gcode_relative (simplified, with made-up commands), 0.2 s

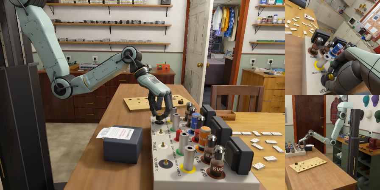R 646 81 95, 5 -1 -100, 95 -29 6, 23, tips 19 33 149, 30 76 149, 8 74 150, -14 52 67. Base. Camera 863 -609 388, -38 88 -29, 92 40 1

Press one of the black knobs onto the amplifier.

G91 G1 X-0.1 Y0.3 Z-8.3 A0.0 B0.0 C0.0 S8.1
